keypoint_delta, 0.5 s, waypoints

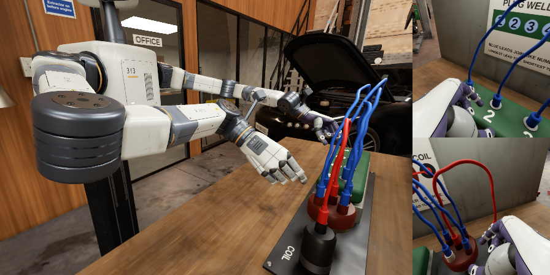R 204 227 415, 68 72 14, 22 -2 -97, 23, tips 15 21 125, 15 74 125, 6 44 74, -10 40 66, -21 39 59. L 464 241 687, 10 75 -65, -99 2 -13, 25, tips 15 -19 124, 15 -75 126, 6 -44 74, -10 -40 66, -21 -39 59. Base. Camera 1202, -1 30 95, 100 3 0

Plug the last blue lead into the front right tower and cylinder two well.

R468469569468527498468528480t500494500i500505500m500500499r500500500l500500500 L389460498475523532490523524t500505500i500496500m500501500r500500500l500500500
